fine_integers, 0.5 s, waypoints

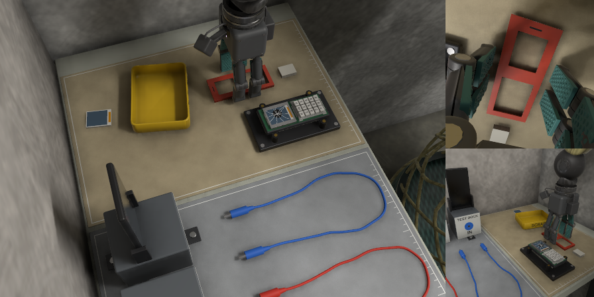R 720 -83 24, 0 1 -100, 31 -95 0, 61. Base. Camera 747 419 656, 1 -49 -87, -100 0 -1
71996,-8277,2408,-30962,-4976,-75,6127,0,0,0

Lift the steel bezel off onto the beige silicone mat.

69648,-5059,6733,-30946,-4963,-113,4526,28,0,1
